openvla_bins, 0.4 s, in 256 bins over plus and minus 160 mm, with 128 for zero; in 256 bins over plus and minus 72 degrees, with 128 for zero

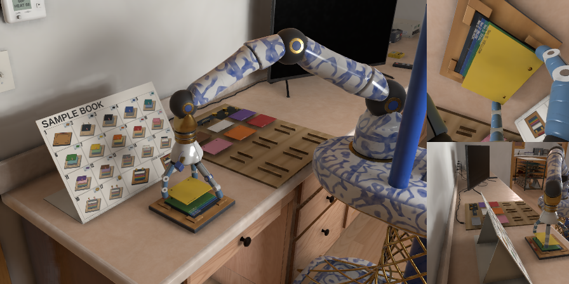R -70 128 1233, 3 90 43, -78 -25 58, 142, tips 0 -112 126, 61 32 149, -62 32 149. Base. Camera 1492, 1 -89 -45

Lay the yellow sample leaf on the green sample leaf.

129 129 129 128 128 128 245 128 128 128 128 128 128 128 128 128 128 128 128
